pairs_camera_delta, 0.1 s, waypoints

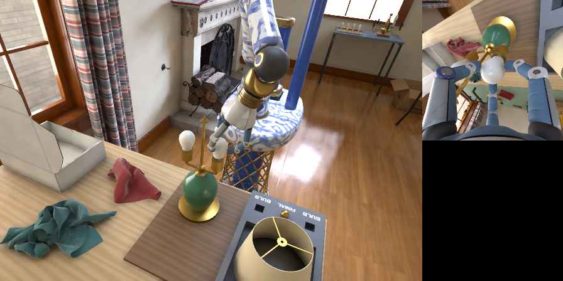R 25 10 699, -42 69 59, 26 71 -65, 48, tips 0 -32 146, 28 17 146, -27 16 147. Base. Camera 704, 7 -81 -58

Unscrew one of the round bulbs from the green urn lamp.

position x=-1 y=+0 z=+0 rotation rx=-1.8 ry=+23.8 rz=+17.2 grip=+1 thumb thumb_x=+0 thumb_y=+1 thumb_z=+0 index index_x=+0 index_y=-1 index_z=+0 middle middle_x=-1 middle_y=+0 middle_z=+0 | base forward=+1 left=+0 turn_left=+0.0
